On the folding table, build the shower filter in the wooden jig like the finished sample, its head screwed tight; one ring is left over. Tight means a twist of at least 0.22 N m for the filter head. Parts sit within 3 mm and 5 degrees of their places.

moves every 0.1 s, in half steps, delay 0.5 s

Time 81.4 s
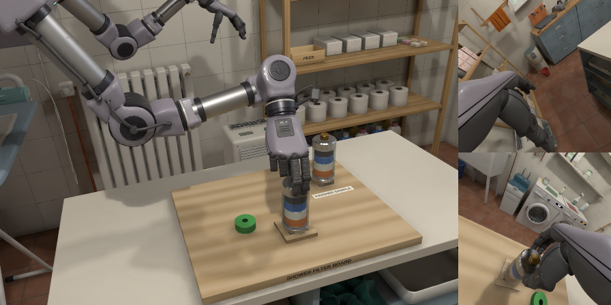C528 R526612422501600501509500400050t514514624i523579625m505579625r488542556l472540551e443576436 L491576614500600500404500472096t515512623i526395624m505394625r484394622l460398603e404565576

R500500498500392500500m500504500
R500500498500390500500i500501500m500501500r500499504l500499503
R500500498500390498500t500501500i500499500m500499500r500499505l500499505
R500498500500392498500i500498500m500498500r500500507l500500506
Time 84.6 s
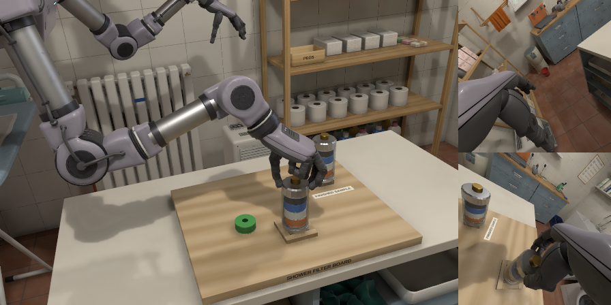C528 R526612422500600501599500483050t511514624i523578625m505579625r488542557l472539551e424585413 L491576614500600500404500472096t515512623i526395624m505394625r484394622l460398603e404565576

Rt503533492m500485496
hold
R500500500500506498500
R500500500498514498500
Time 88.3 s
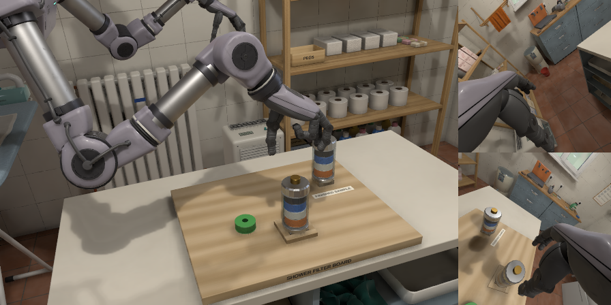C528 R526591421500600500599500515080t515499624i525594625m505594626r489540566l473538559e432581402 L491576614500600500404500472096t515512623i526395624m505394625r484394622l460398603e404565576

hold
hold
hold
hold
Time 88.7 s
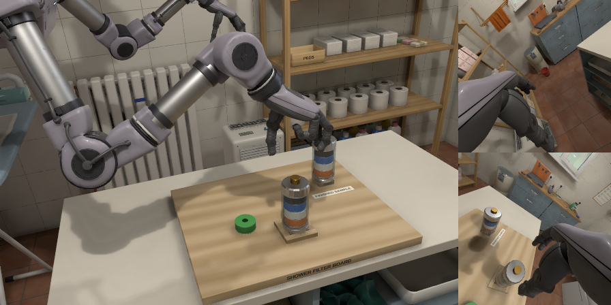C528 R526591421500600500599500515080t515499624i525594625m505594626r489540566l473538559e432581402 L491576614500600500404500472096t515512623i526395624m505394625r484394622l460398603e404565576

done
